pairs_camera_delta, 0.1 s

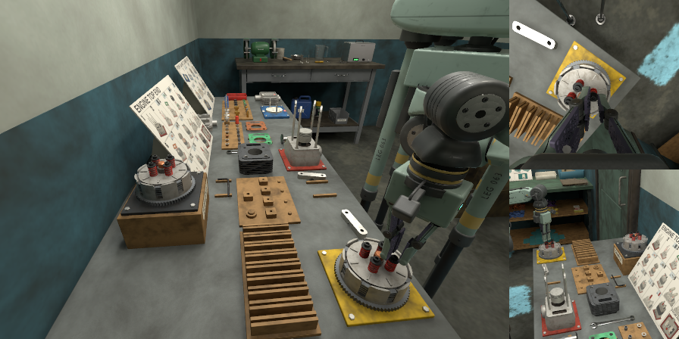R 243 136 411, -1 86 51, 64 40 -66, 12. Base. Camera 431, 1 -86 -51

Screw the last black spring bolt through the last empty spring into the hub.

position x=+0 y=-2 z=+0 rotation rx=+0.6 ry=-25.0 rz=-14.4 grip=+1 | base forward=+0 left=+0 turn_left=+0.0
